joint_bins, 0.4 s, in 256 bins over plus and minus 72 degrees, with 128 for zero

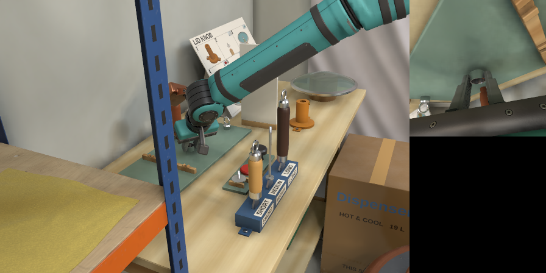R joints -27 10 114 -45 39 80, 747 240 29, 55 -22 -80, 36 93 0, 25. Camera -19 897 545, 66 -61 -44, -70 -71 -6

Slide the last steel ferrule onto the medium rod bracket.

127 116 127 142 131 102 1
